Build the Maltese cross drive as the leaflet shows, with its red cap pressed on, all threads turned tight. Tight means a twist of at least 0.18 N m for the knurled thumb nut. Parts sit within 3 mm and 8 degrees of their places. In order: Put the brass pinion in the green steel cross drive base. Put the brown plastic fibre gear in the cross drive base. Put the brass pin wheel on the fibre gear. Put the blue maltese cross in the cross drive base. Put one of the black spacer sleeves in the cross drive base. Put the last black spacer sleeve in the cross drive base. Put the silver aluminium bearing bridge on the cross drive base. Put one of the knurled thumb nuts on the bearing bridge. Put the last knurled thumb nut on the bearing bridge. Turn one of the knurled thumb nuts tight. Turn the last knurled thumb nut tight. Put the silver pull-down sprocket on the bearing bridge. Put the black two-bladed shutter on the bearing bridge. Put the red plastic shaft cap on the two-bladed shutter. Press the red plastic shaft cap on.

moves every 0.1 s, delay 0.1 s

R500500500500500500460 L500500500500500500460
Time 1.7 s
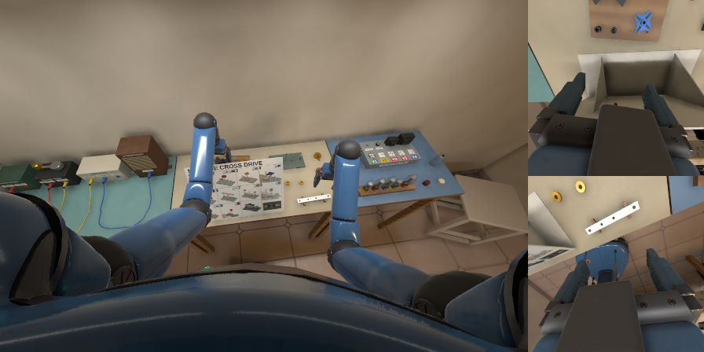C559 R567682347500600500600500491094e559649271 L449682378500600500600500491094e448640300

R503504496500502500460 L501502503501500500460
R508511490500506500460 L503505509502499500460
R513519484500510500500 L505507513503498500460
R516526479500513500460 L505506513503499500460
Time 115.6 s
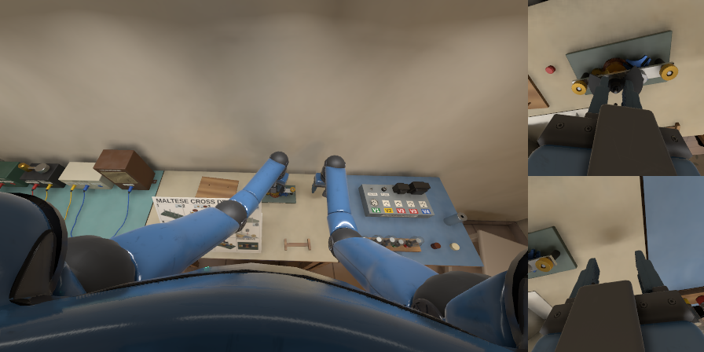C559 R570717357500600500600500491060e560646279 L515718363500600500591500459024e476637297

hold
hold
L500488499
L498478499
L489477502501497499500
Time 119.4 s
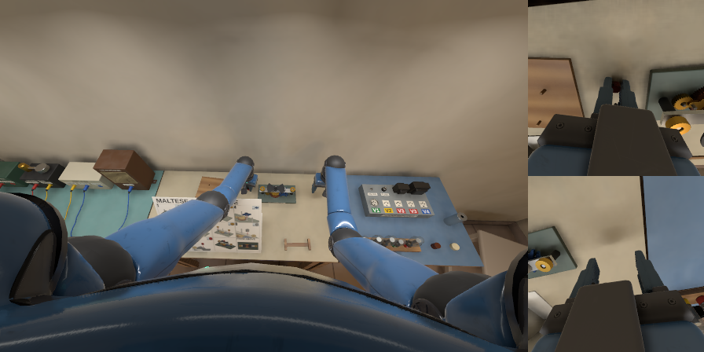C559 R570717357500600500600500491060e560646279 L480736370500600500596500471015e462636304

L502476500500501500500
L509466498500503500500
L519460497500505500500
L529461495500506500500
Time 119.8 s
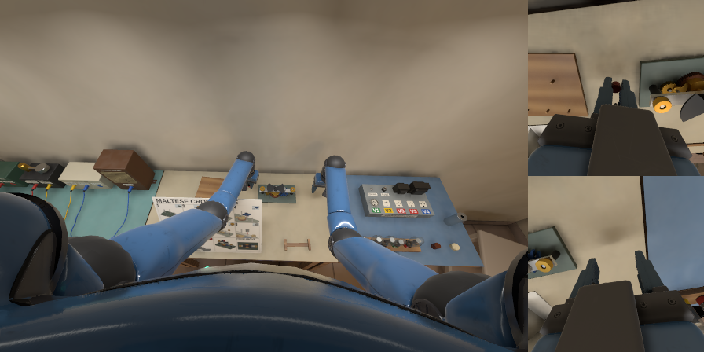C559 R570717357500600500600500491060e560646279 L483725370500600500595500468015e461640298

L537465494500506500500
L542473491500506500500
L545480489499506500500
L545488488499507500500
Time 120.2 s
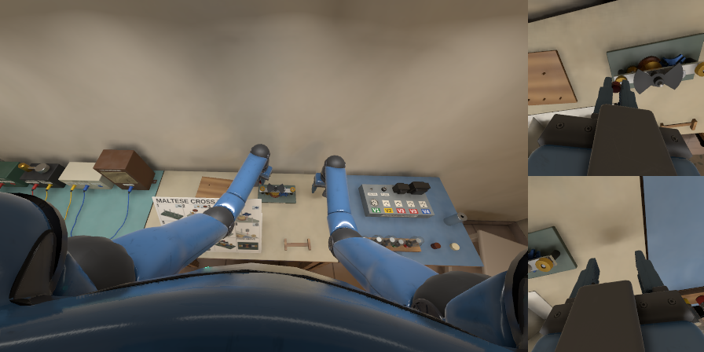C559 R570717357500600500600500491060e560646279 L499711367500600501591500459015e466641294

L542494488500508500500
L529502491500508500500
L515509495500507499500
L506508498500504499500
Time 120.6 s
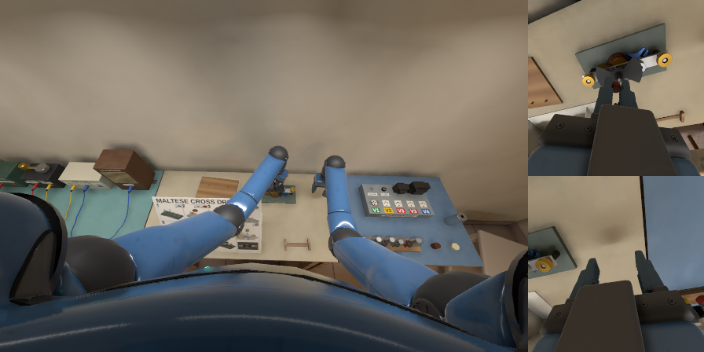C559 R570717357500600500600500491060e560646279 L514710362499600500586501449015e473639295

hold
hold
hold
L500500501
L500502501
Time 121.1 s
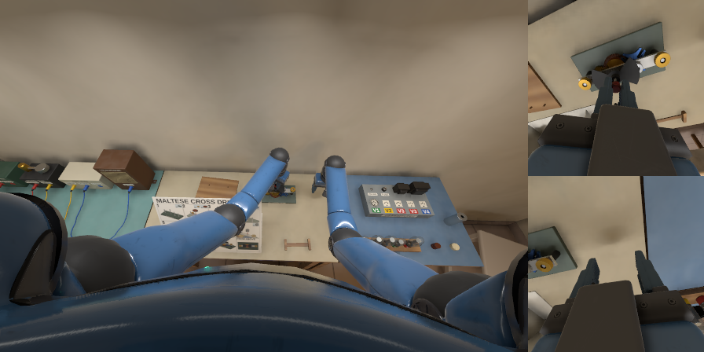C559 R570717357500600500600500491060e560646279 L516711362500600500585500447015e474638295

L500504501
L499506500
L499506500
L500506500
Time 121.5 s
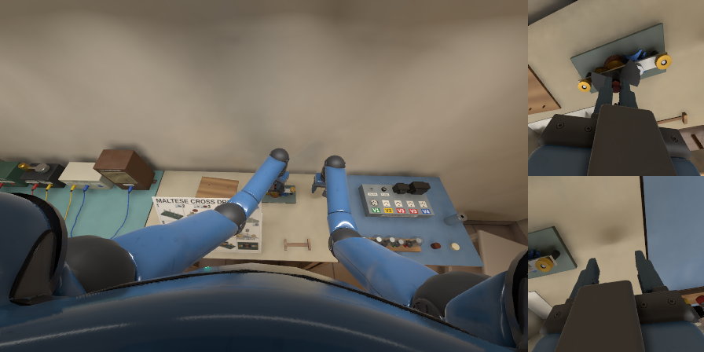C559 R570717357500600500600500491060e560646279 L515713363500600500585500447015e475638296

hold
L500502500
hold
hold
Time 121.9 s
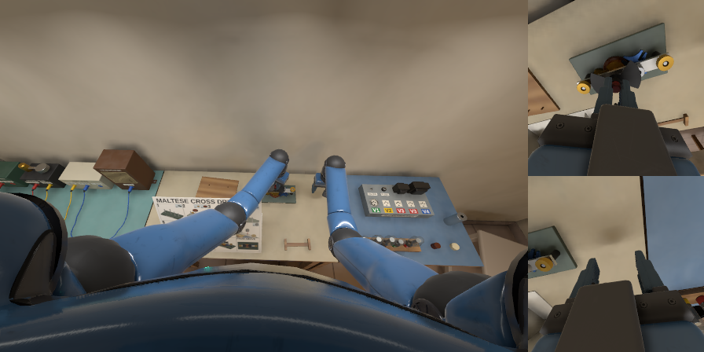C559 R570717357500600500600500491060e560646279 L516714363500600500585500447015e475638296

L499501500500500500510
hold
L500500500
hold
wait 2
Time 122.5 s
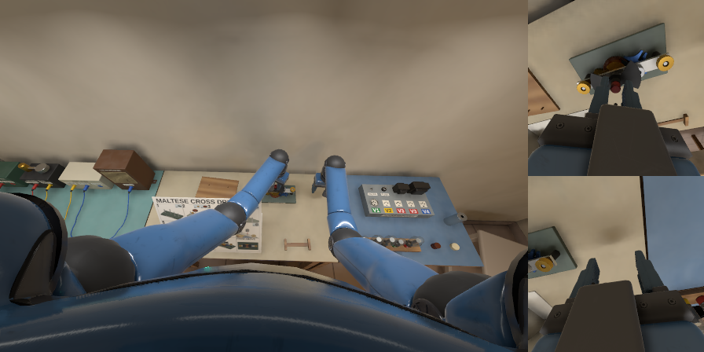C559 R570717357500600500600500491060e560646279 L515715363500600500585500447025e475638296

L500496499
L500493499
L500492499
L500492500
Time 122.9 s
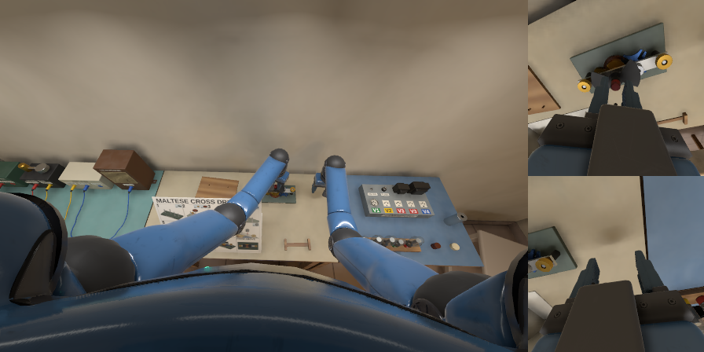C559 R570717357500600500600500491060e560646279 L515713362500600500585500447025e475638296

hold
hold
L500499500500500500475
L500499500
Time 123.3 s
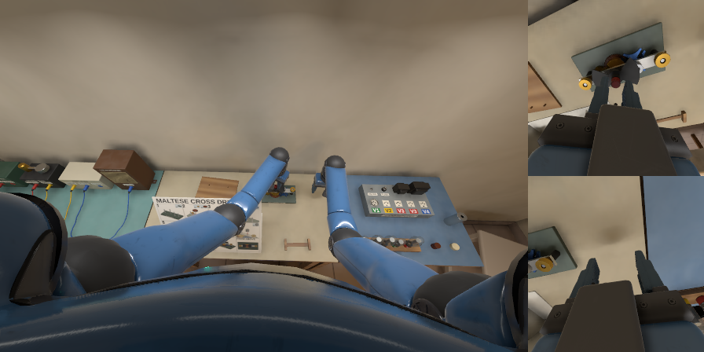C559 R570717357500600500600500491060e560646279 L515711362500600500585500447025e474638295

hold
hold
hold
hold
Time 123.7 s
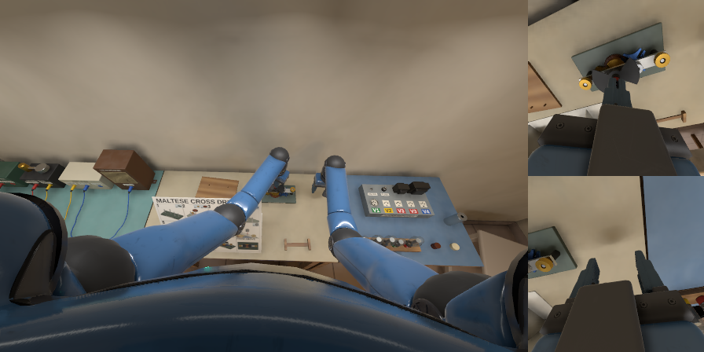C559 R570717357500600500600500491060e560646279 L515711362500600500585500447000e474638295

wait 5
L500502499
L500505499
L500507500
L500508500
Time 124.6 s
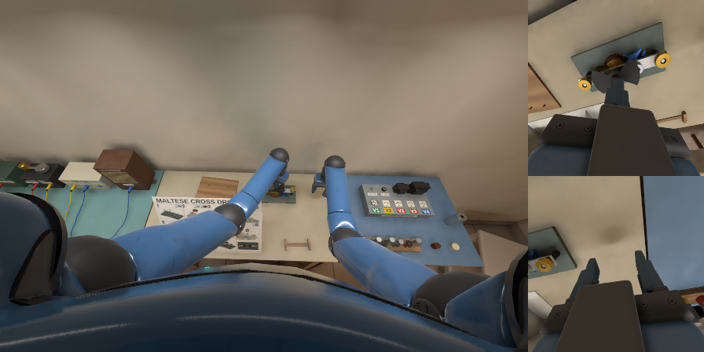C559 R570717357500600500600500491060e560646279 L515712362500600500585500447000e474638295

L500511500
L499513500
L499513500
hold
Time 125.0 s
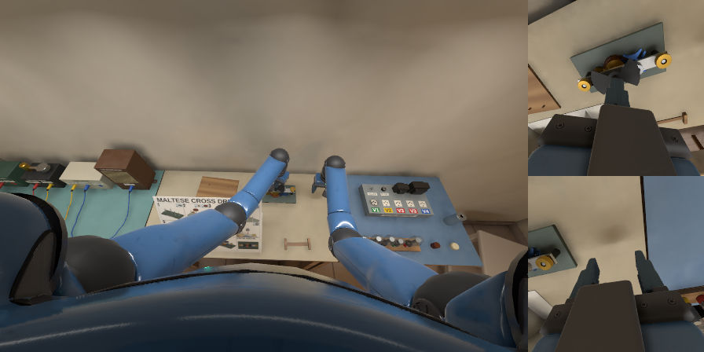C559 R570717358500600500600500491060e560646280 L516713364500600501585500447000e475638297

hold
L499509500
L499505500
L500500500
L499495500
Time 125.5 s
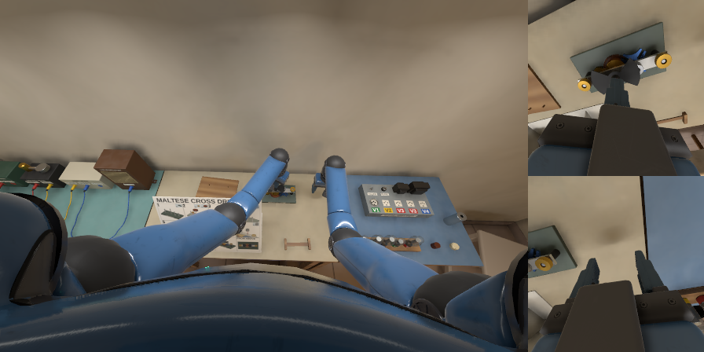C559 R570717357500600500600500491060e560646279 L516712363500600500585500447000e475638296

L492484501502500499500
L483476500503500499540
L469475499503501499540
L458478500503501499540
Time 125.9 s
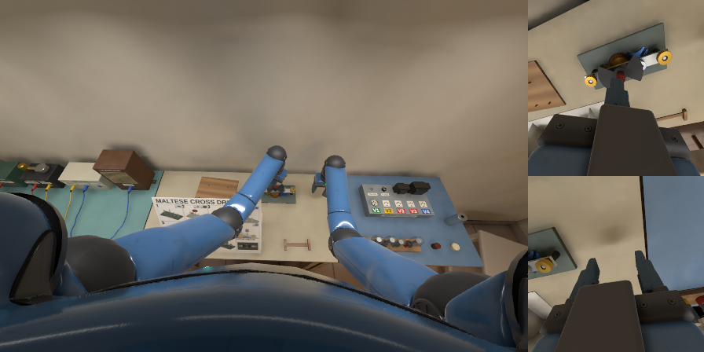C559 R570717357500600500600500491060e559646278 L512707362501600502585500447000e471641292

L451482501502500500540
L450485501501500501540
L451485501500500501540
L453484501499499501527
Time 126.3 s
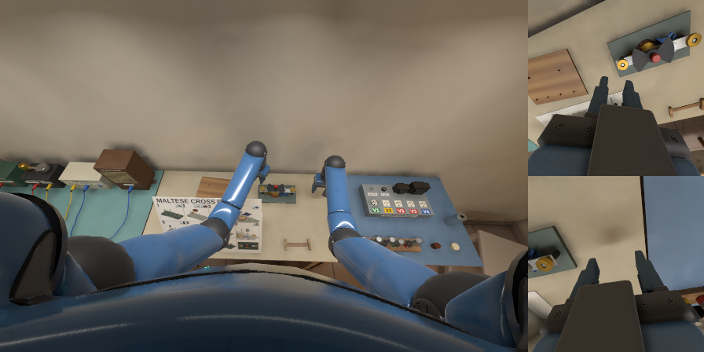C559 R570717357500600500600500491060e560646279 L492698363502600506585502447033e462646286

L463486501
L475490501
L488495500
L497498500
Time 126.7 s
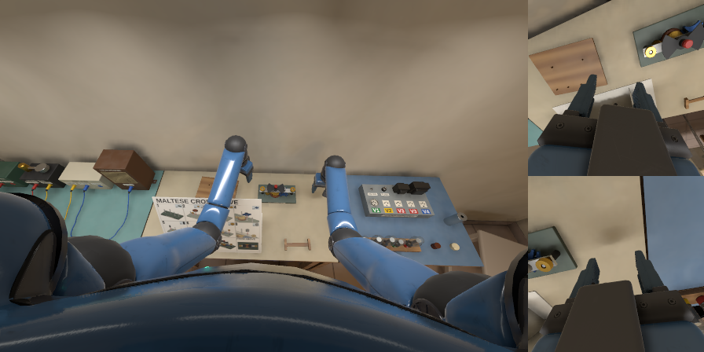C559 R570717357500600500600500491060e560646279 L476692364501600505585502447060e456648284

hold
hold
hold
hold
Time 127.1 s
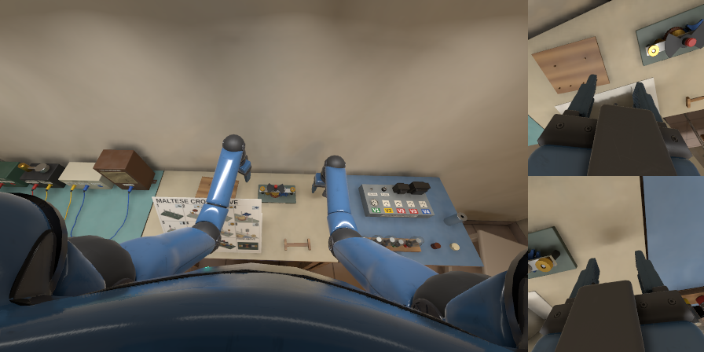C559 R570717357500600500600500491060e560646279 L475692364501600505585502447060e456648284

hold
hold
hold
hold
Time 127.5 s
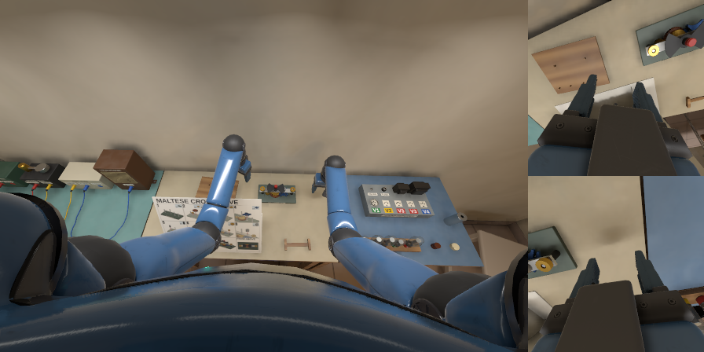C559 R570717357500600500600500491060e560646279 L475692364501600505585502447060e456648284

hold
hold
hold
hold
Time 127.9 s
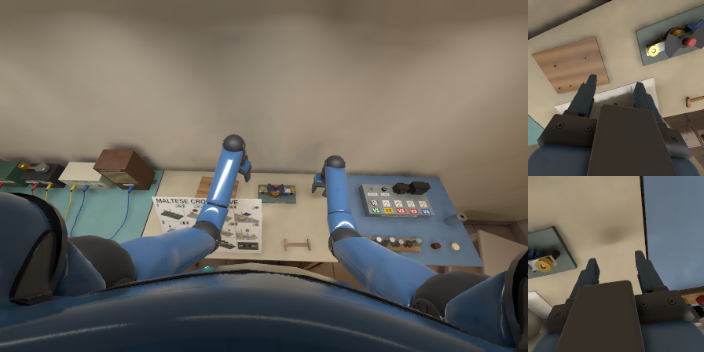C559 R570717357500600500600500491060e560646279 L475692364501600505585502447060e456648284

done
